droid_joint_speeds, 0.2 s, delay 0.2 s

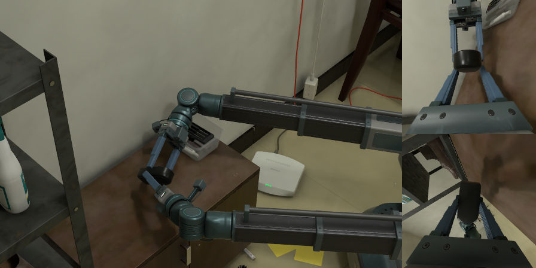R joints 13 158 205 75 -82 -144, 879 -129 485, 36 90 -26, -60 0 -80, 50. L joints -5 164 176 70 -60 43, 889 -97 476, 43 -85 -30, -60 -2 -80, 51. Torso joints 60. Camera 794 1109 1817, -2 -72 -69, -100 2 1

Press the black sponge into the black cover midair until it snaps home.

[0.00, 0.004, 0.004, 0.04, -0.03, -0.01, 0.53, 0.07, 0.005, 0.005, -0.05, -0.02, 0.02, 0.49, 0.000]
